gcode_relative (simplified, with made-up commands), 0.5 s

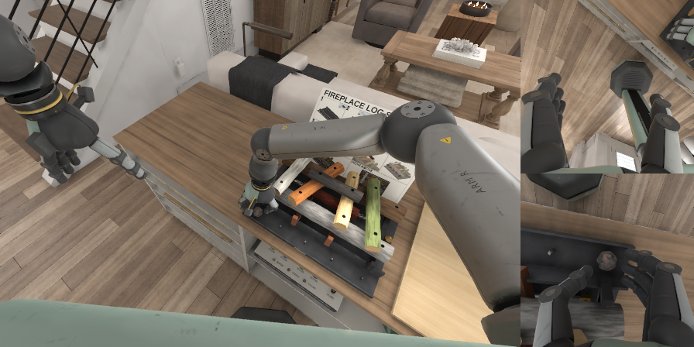R 499 45 53, 2 7 -100, 26 96 7, 43, tips 0 -31 145, 23 33 147, 0 30 147, -23 29 146. L 376 344 382, 0 0 -100, 0 -100 0, 126, tips 0 76 145, 23 -74 147, 0 -74 147, -23 -74 147. Base. Camera 129 9 733, 60 5 -80, 8 -100 0

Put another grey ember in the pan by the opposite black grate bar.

T1 G91 G1 X-5.5 Y-16.7 Z86.8 A0.0 B0.0 C0.0 S43.3
